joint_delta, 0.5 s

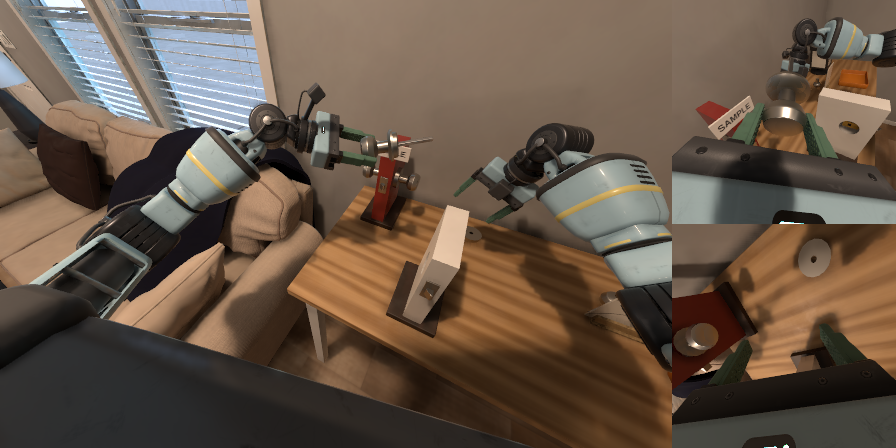R joints 88 23 -45 55 -117 90 49, 676 -231 186, 21 27 -94, -44 -83 -34, 95. L joints 80 33 -46 88 -74 50 -57, 602 59 343, 29 -92 -25, -93 -21 -31, 54. Torso joints 474. Base. Camera 146 20 576, 68 17 -71, 24 -97 0

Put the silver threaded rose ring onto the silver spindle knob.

R457537430552405396406500 L499500501501501499499490 B500500500
